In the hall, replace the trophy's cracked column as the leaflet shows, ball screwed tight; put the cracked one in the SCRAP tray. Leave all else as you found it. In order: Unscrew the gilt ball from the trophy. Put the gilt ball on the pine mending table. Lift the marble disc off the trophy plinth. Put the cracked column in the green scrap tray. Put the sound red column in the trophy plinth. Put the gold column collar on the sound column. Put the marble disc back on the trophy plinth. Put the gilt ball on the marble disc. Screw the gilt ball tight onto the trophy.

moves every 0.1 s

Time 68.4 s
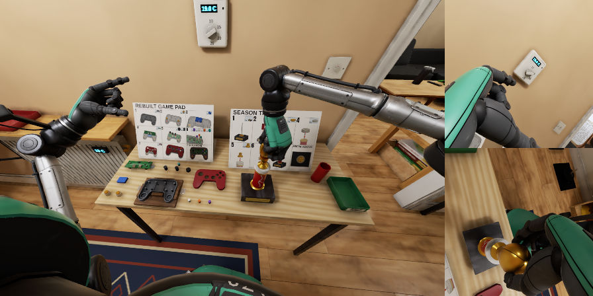C545 R539588339479593531551538423041t514518624i524574626m506574625r490543556l478542551e587536281 L432545345598492520522538410072t515512623i515395624m506457575r490460566l478461560e425606252

hold
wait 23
Rt502515497m500492498
R500499500 L504503500499500501500t500495502i500505502
R500496500 L511507500498501503500
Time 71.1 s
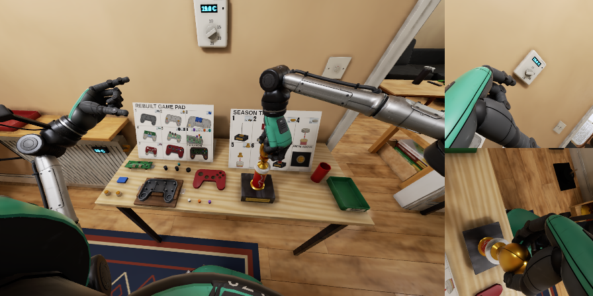C545 R539588339479593531551538423041t515518624i524574626m506574625r490543556l478542551e587536281 L433545345598492520522537410070t515511623i515396624m506457575r490460566l478461560e425606252

R502490500500502500500e501492499 L523513499496503507500
R505485499500505500500e503487498 L537519499494504511500
R513487497500513499500e508481494 L548524499493505513500
R524494494500523499500e516488490 L553528499492505515500
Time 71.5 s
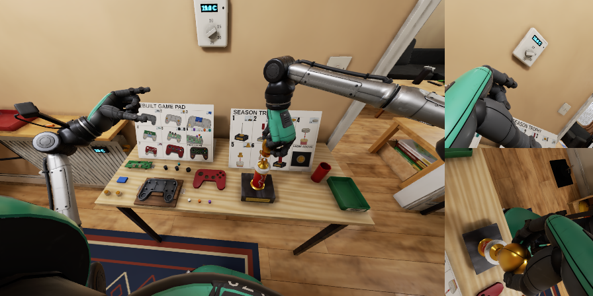C545 R542583339482593533545538419040t515518624i524574626m506573625r490543556l478542551e589531281 L446552345599506516513532406064t515507624i515400625m506457575r490460566l478461560e424606249

R534500492500533500500e523496486 L555527499492505516500
R540507490499540500500e528502481 L556529499492505517500
R540511491499543500500 L556527500494506517500
R536518492499544500500 L555529500494506517500
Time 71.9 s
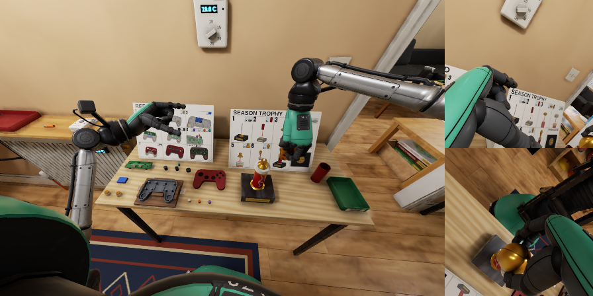C545 R557585335501593538498538407040t515518624i524574626m506573625r490543556l478542551e599532274 L469565345596529506499524403064t515507624i515400625m506457575r490460566l478461560e421605248

R528527492499544500500 L555530500494505518500
R522534494499544500500 L555529500495505518500
R518541495500544499500 L555528500495505518500e505497528
R516543496500544499500 L555528500496505518500e511498532
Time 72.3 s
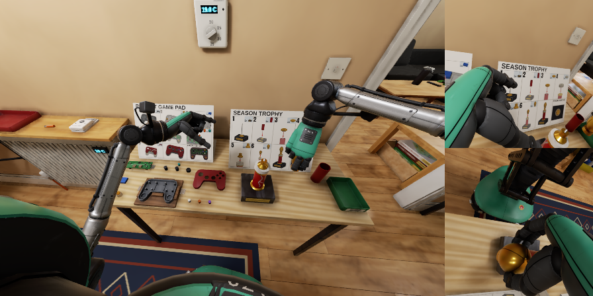C545 R567596333520593531450537421040t515518624i524574626m506573625r490543556l478542551e606539268 L488575344587548497488516402064t515507624i515400625m506457575r490460566l478461560e420604256

R515543496500544500500 L556528500497505518500e517497534
R516544497500544500500 L556529500497505518500
R516544497500544500500 L556528500497505518500
R516544497500544500500 L554527500498505518500
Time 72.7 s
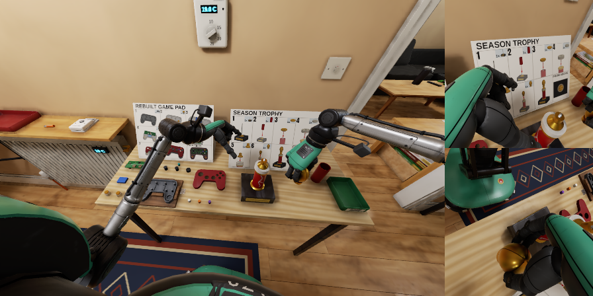C545 R575616330536593511412538471040t515518624i524574626m506573625r490543556l478542551e610546262 L513589344570570487477505403064t515507624i515400625m506457575r490460566l478461560e428603269

R515543497500540500500t500514498 L545523500499504515500
R513542498500533500500 L532517500500503511500
R508539498500523500500e501510495 L519510500500502506500
R503534499501512500500
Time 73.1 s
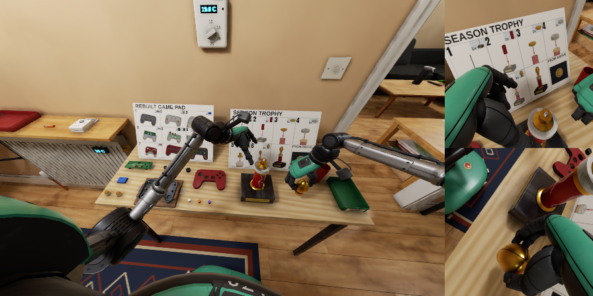C545 R580632328537593493408537515040t515518624i524573626m506573625r490543556l478542551e611552258 L527596344557580483471500404064t515507624i515400625m506457575r490460566l478461560e437600277

R500528500501504500500
R499520500
R499512500 L500501500
R500505500
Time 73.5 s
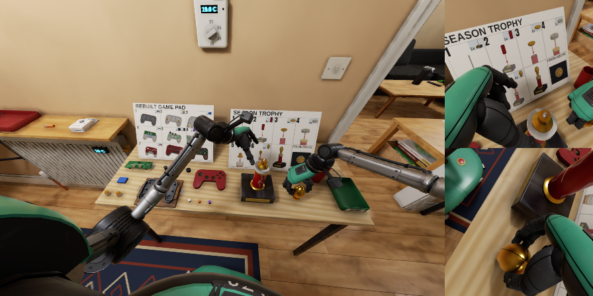C545 R581641328537593492409537518040t515518624i524573626m506573625r490543556l478542551e610555259 L527596344557580483471500404064t515507624i515400625m506457575r490460566l478461560e438600277

hold
Rm501493499
hold
hold
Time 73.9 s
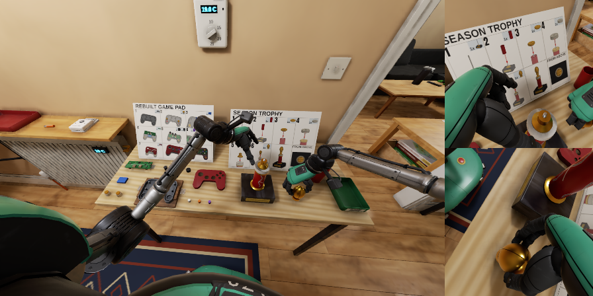C545 R581641328537593493409537518040t514518624i524573626m507573626r490543556l478542551e610555259 L527596344557580483471500404064t515507624i515400625m506457575r490460566l478461560e438600277

hold
hold
L500502500
hold
hold
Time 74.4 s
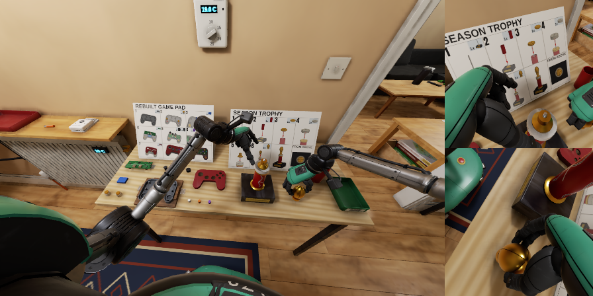C545 R581641328537593493409537518040t514518624i524573626m507573626r490543556l478542551e610555259 L527597344557580483471500404064t515507624i515400625m506457575r490460566l478461560e438600277

hold
R500502500
R500504501
R500506501
R500507500
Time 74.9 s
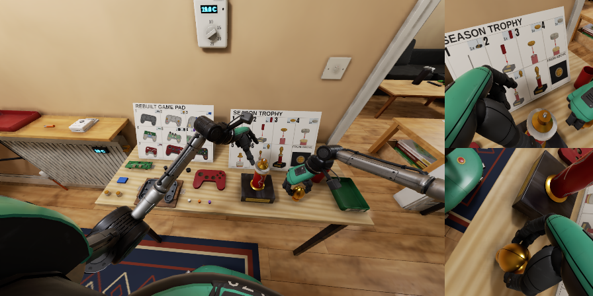C545 R581643328537593493409537518040t514518624i524573626m507573626r490543556l478542551e610556259 L527597344557580483471500404064t515507624i515400625m506457575r490460566l478461560e438600277

R500507500
R499505500t502515498i498492498m499493498
R499504500
R499504500
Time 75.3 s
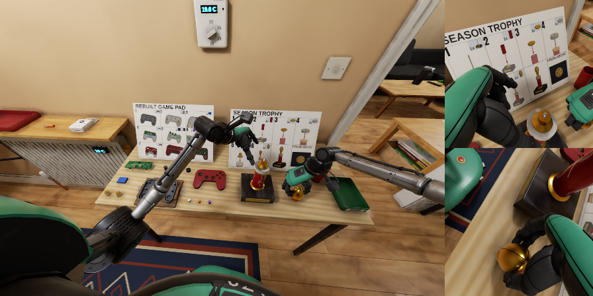C545 R581644328537593493409537518040t515518624i524574625m506573626r490543556l478542551e609557260 L527597344557580483471500404064t515507624i515400625m506457575r490460566l478461560e438600277

R500504500
R500504500
R500501500
R500500500
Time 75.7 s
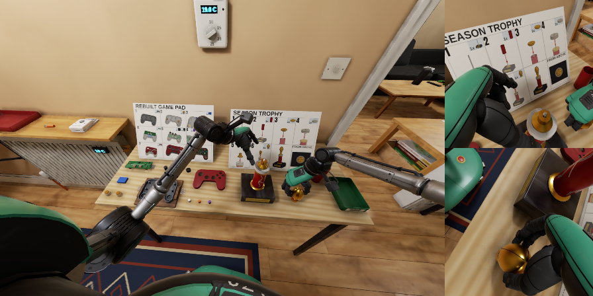C545 R581645328537593493409537518040t515517625i523573625m506572625r490543556l478542551e609557260 L527596344557580483471500404064t515507624i515400625m506457575r490460566l478461560e438600277

hold
hold
hold
Rt500516497
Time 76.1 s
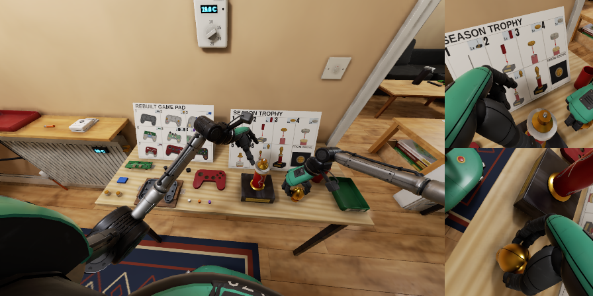C545 R581645328537593493409537518040t515517625i523573625m506573626r490543556l478542551e609557260 L527597344557580483471500404064t515507624i515400625m506457575r490460566l478461560e438600277

L500502499t500496500i500503500
L499504497t500490500i500508500
L499508494t500489500i500510500
L502512493t500497500i500503500m500500499l501500499
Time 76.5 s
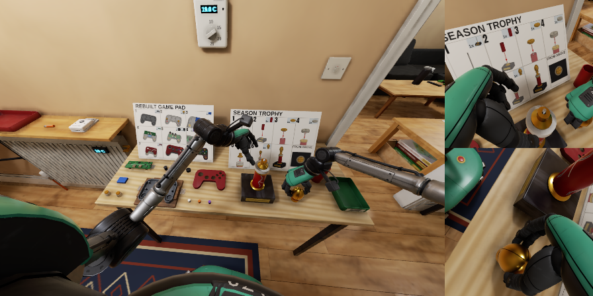C545 R581645328537593493409537518040t515518625i523573625m506573626r490543556l478542551e609557260 L527598342557580483471500404049t515497625i515409626m506457574r490460566l478461560e437601276

L505516493t499500500m500499500l501500500
L509518494t500499500i500499500
L512519495t500492500i500507500m500500499r500500499l500500499
L514520496t501487500i501513500m500500497r500500497l500500497
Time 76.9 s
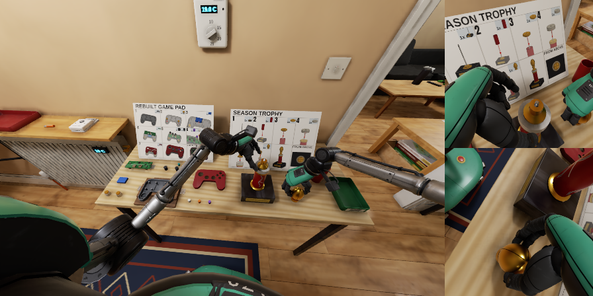C545 R581645328537593493409537518040t515518624i523573625m506573626r490543556l478542551e609557260 L531605340557580483471500404045t515494625i515412626m506456574r490460565l479461559e438603273

L513520496t500501500i500499500m500501500r501500500l500501500
L511518496t500504500i500497500m500500501r500500501l500500501
L509514497m500500502
L507509498
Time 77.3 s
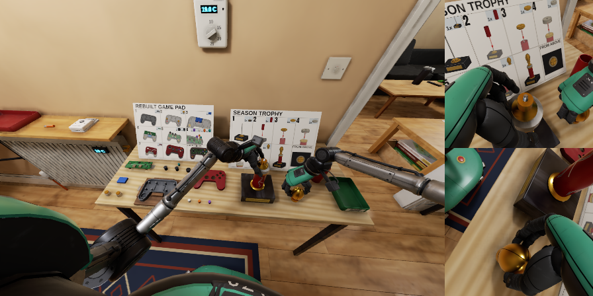C545 R581645328537593493409537518040t515518624i523573625m506573626r490543556l478542551e609557260 L535611339557580483471500404046t515495625i515412626m506456574r490460566l478461559e440604271

L504506499
hold
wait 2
R500501500t500509498i500495499m500496499 Lt500497500i500502500
Rt500502500i500499500m500499500 Lt500492500i500508500
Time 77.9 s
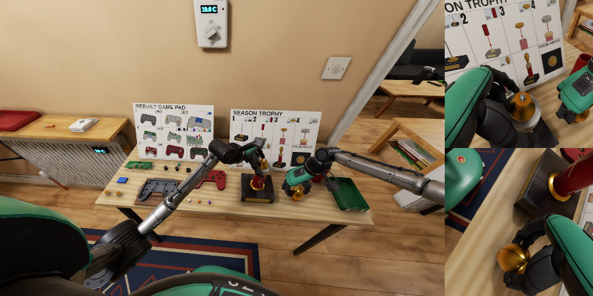C545 R581645328537593493409537518041t515518624i524573625m506573626r490543556l478542551e609557260 L536612339557580483471500404046t515495625i515412626m506456574r490460566l478461559e441604270

Rt500499500i500501500m500501500 Lt500490500i500510500
Rt500499500i500502500m500502500 Lt500490500i500510500
Rt500499500i500502500m500502500 Lt500496500i500511500
Rt500498500i500503500m500503500 Lt500498499i500504499m500500499
